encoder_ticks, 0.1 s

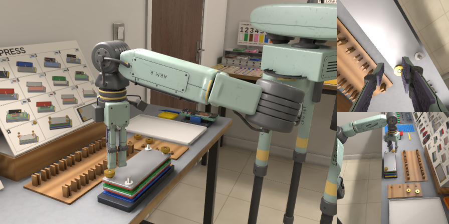R joints -39 104 79 94 75 100 128, 738 -90 956, 1 0 -100, 10 100 0, 35. Torso joints 617. Base. Camera 1034 572 1306, -54 -78 -31, -83 56 3
1609,3234,2945,3114,2904,3183,3503,35,617,0,0,2048

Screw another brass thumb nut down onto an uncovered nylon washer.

1606,3265,2945,3201,2856,3153,3180,35,618,0,0,2048
